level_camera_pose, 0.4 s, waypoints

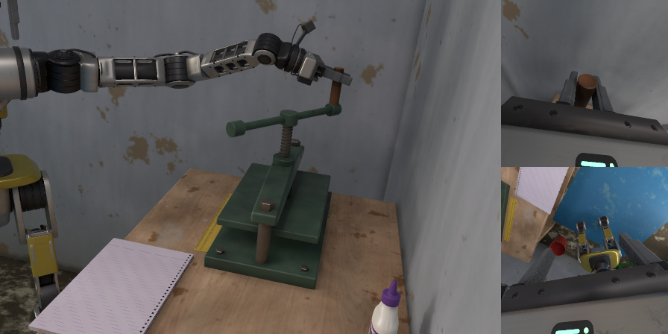R -469 143 831, 0 100 0, -85 0 -52, 110. L 256 240 1143, 96 27 -2, -2 0 -100, 24. Camera 624, 3 40 92, 100 -8 0
R383536458500600500415500448110 L564560536596527498498500400024

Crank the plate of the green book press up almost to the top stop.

L563560536596528498498500400050
